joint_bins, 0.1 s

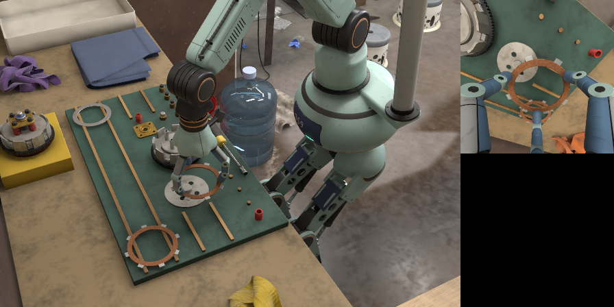R joints -23 28 89 -5 54 -63, 485 209 122, 1 0 -100, 2 100 0, 94, tips 0 -54 147, 48 27 147, -49 27 147. Torso joints 228. Base. Camera 785 989 940, -33 -67 -67, -90 44 0

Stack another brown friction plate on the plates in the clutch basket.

136 123 136 129 124 120 143 128 128 128 128 128 128 128 128 128 128 128 128 128
